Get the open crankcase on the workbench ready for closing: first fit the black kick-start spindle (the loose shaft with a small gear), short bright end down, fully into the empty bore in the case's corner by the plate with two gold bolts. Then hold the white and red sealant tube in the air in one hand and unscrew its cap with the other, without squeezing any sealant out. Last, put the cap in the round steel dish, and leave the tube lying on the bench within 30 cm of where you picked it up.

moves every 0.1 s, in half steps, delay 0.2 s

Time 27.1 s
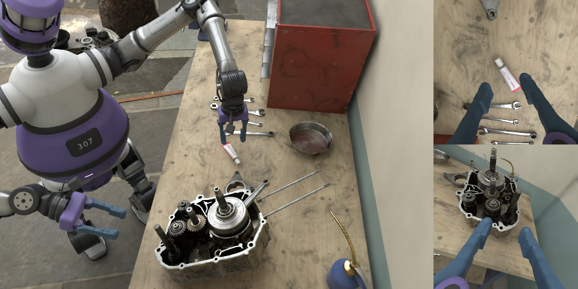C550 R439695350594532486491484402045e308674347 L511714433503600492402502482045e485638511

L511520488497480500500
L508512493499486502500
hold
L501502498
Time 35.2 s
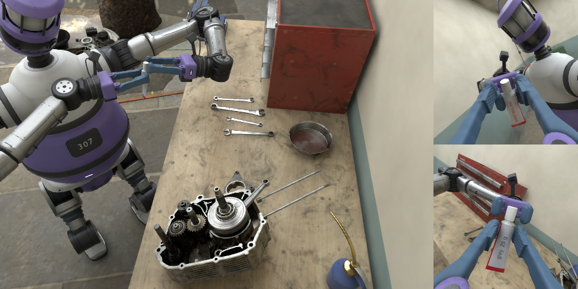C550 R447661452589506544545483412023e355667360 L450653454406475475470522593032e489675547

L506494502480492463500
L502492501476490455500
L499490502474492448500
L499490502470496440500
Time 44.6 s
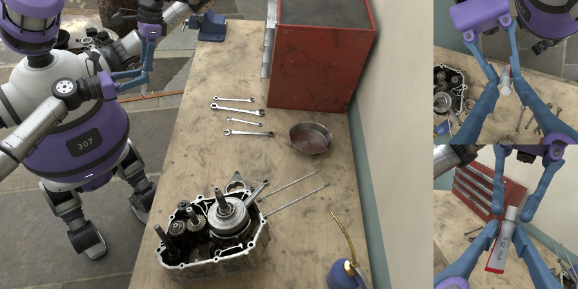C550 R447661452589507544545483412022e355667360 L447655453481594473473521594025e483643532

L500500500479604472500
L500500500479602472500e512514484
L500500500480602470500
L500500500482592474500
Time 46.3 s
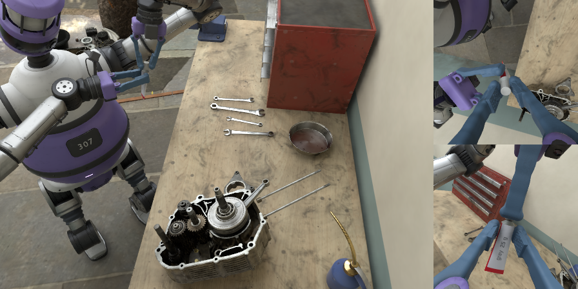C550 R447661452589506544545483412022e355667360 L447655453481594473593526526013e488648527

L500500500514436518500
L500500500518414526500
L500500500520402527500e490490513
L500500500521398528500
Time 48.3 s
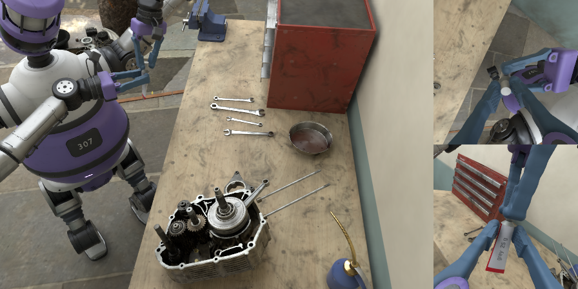C550 R447661452590507544545483412022e356667360 L447655453480594473430467436013e473634540

L500502500522396527500e465476514
L500500500521396528500
L503500500518408526500
L500500500514432518500
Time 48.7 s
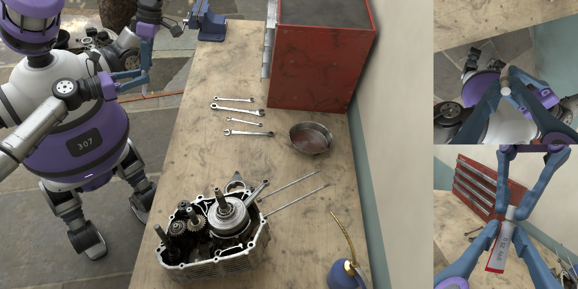C550 R447661452589507544545483412022e356667360 L447655453481594473503473404013e466629543

L500498500509458512500
L502494501504482505500
L503492502
hold
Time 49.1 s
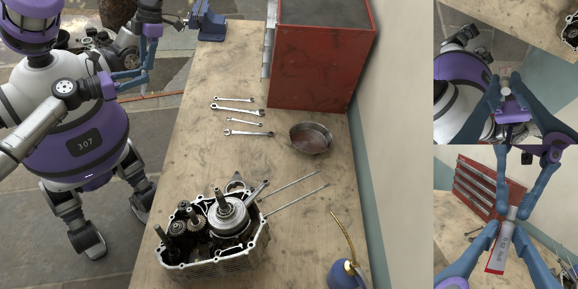C550 R446661452589506544545483412022e355667360 L447654453481594473555488418013e459624545

hold
hold
L504482505e503500500
L510466510e501500498
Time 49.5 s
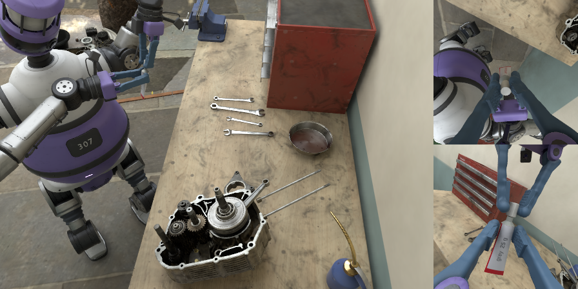C550 R447661452589506544545483412022e355667360 L448653453481594473557488419013e459624545

L524470511501502496500e502500497
L544484508500506493500
L572510501500514487500
R501502498 L597534497500518483500
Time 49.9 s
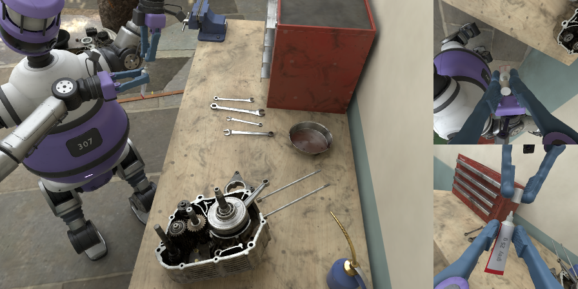C550 R446661452589506544545483412022e355667360 L450648455482595473556488418013e459624545

R507510490500500507500 L605546496501520478500
R513520482499502514500 L608550496501520478500
R518532473496504522500 L606552495501520478500
R524544465496506529500 L606554495502520477500e536530489
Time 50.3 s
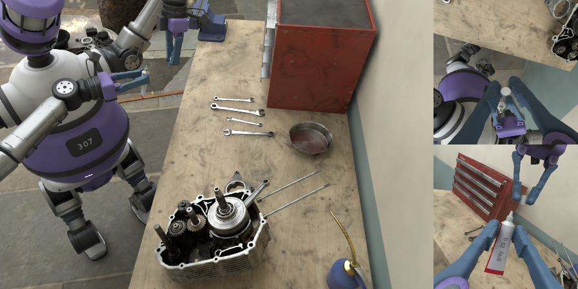C550 R447661452589507544545483412022e355666360 L466652455488596475546483413013e466628543

R532558454495508536500 L606554495502520477500
R536572445495510544500 L606554495501520478500
R538582439492514547500 L604556495503520480500
R539588437491516548500 L604558495504520478500
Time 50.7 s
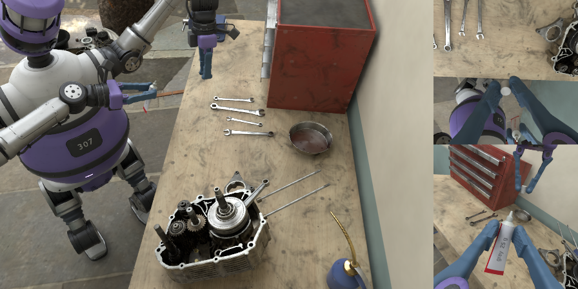C550 R452671443587528540544491411022e351655361 L492665454501597477526478406013e473634541

R539594437491516548500 L604560495506518479500
R538598439491516548500 L602562494506518479500
R536602442491518546500 L600562493506520479500
R534600445490518543500 L602562494504520481500
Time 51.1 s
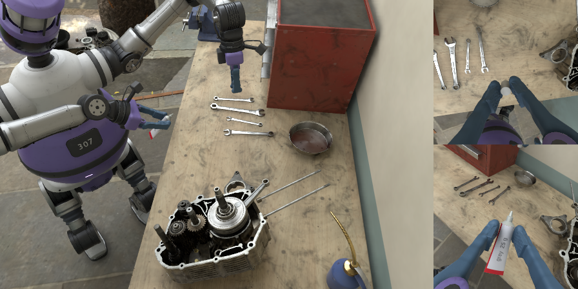C550 R461690430575559528535500406022e355647368 L515678453512597480509479403013e479639537

R530598447490518540500 L601564495506518482500
R530594450491516536500 L598566496507518480500
R525584456490516530500e551532538 L596566495507518480500e528528466
R521568466490514523500 L596566495507518480500
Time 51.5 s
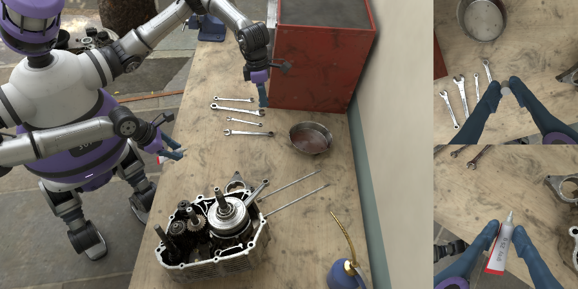C550 R469712417554583515522503403022e368656373 L537692452521596482492484402013e484643530

R515548476492510517500 L594566495507518480500
R509534484496506512500 L590564493508516483500
R504516491 L578554493506514485500
L562544494505512486500
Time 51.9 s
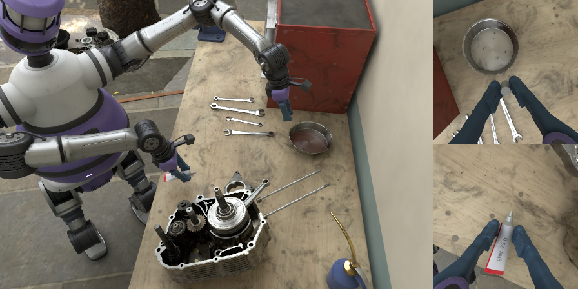C550 R473728409538592505512501401022e377663381 L558707451532594485477492403013e490649521

L544530495503510490500
L531520496502506494500
L518512496501502496500
hold
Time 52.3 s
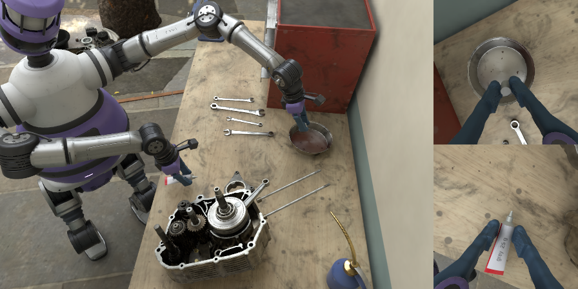C550 R474730408536593504511500401022e379665382 L572717450538591486468499405013e493655513

hold
hold
R500508500 L500514500
R500516500 L500530500
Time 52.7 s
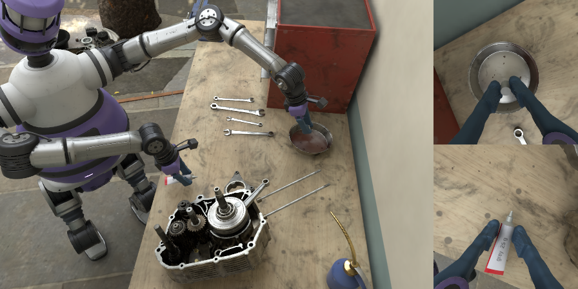C550 R474730408537593504511500401022e379665382 L574718450540591486467500406013e494656511

R500520500 L500542500
R500520500 L500548500
R500516500 L500542500
R500512500 L500534500
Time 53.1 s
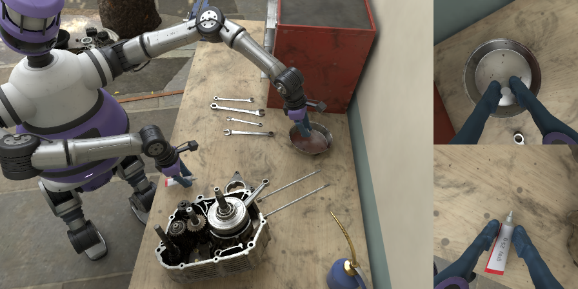C550 R474733408537593504511500401022e379666382 L574724450540591486467500406013e495657510

R500510500 L500524500
R500510500 L500520500500500500515
R500510500 L500512500
R500508500499500502516
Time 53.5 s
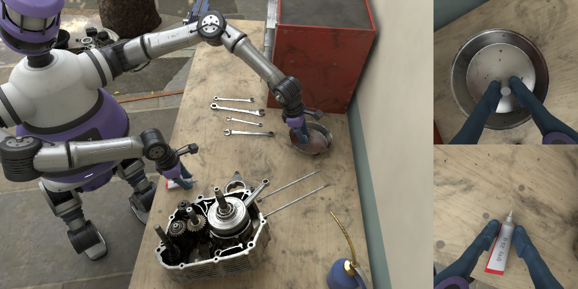C550 R474736408537593504511500401022e379667381 L574732450540591486467500406013e495660509

hold
R500502500500500500500
hold
R498498499 L500498500
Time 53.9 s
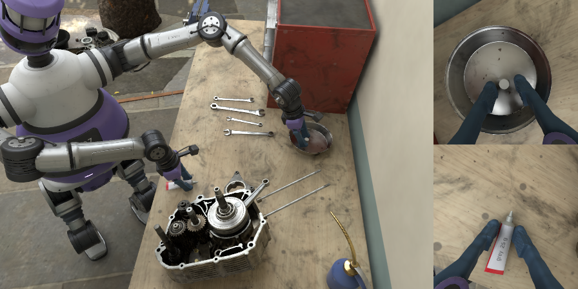C550 R474737408536593504511500401030e380668382 L574733450540591486467500406029e496661509

R497484500 L497486500
R496468499 L496470502e498494513
R493452500 L496454502
R493440500500500500512 L493448502500500500517
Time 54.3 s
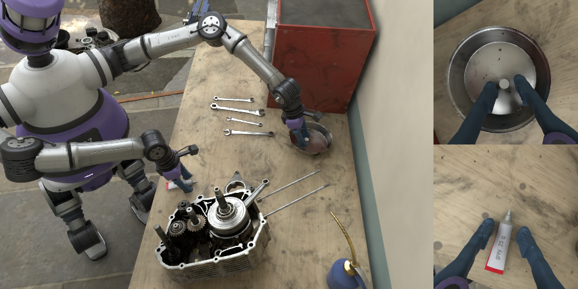C550 R474736408536593504511500401038e379668381 L574732450540591486467500406029e495660510

R491432498 L492442501
R488428499 L490438503
R488430499e484462501 L489432504
R488438499e485462504 L485430506
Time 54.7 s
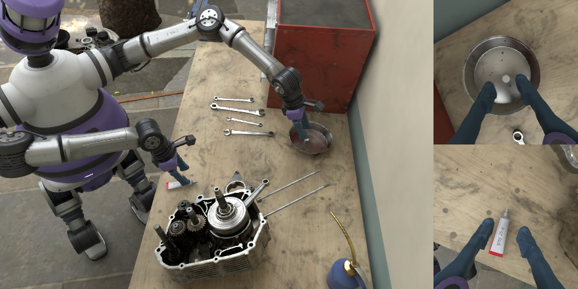C550 R472724408536593504511500401044e377661381 L573721450540591486467500406043e494656513

R491454498e489474502 L484436505
R496468499 L486446505
R498484499 L492460501
R500496500 L494472501
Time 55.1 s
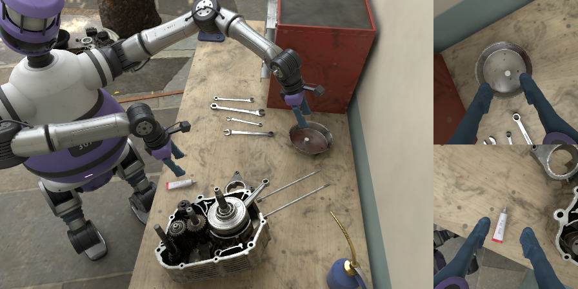C550 R470710408536593504511500401050e374654381 L570706451540591486467500406046e491650516

L497486500
hold
L502500501
hold
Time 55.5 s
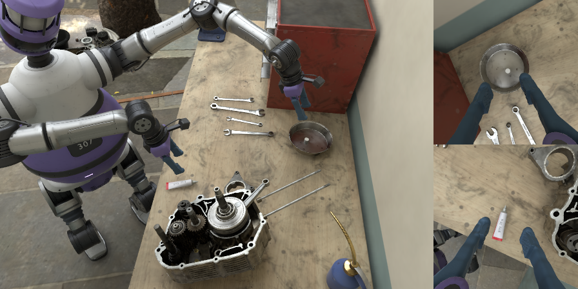C550 R469708408536593504511500401050e373653381 L568700452540591486467500406046e490648517

hold
hold
hold
hold
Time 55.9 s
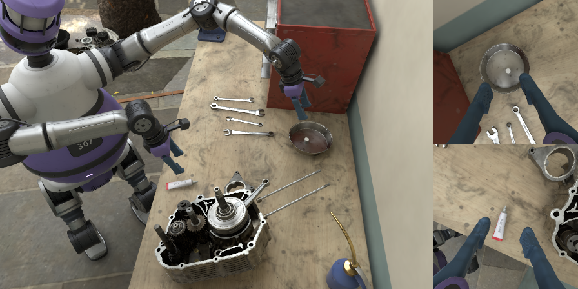C550 R469708408536593504511500401050e373653381 L568700452540591486467500406046e490648517

hold
hold
hold
hold
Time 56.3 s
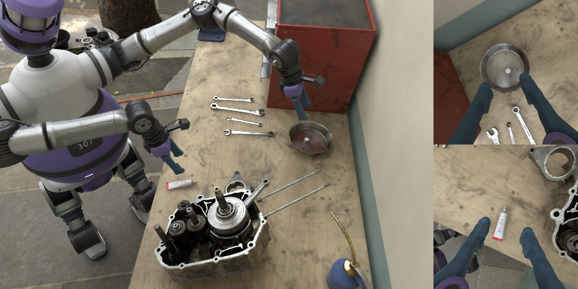C550 R469708408536593504511500401050e373653381 L568700452540591486467500406046e490648517

hold
hold
hold
hold
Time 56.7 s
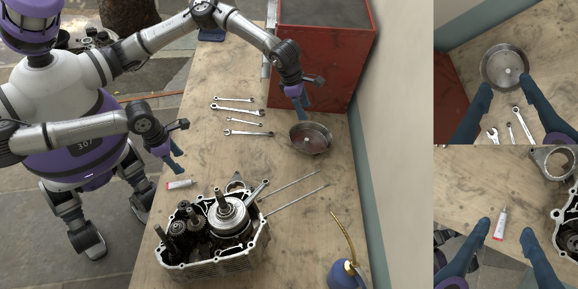C550 R469708408536593504511500401050e373653381 L568700452540591486467500406046e490648517

done
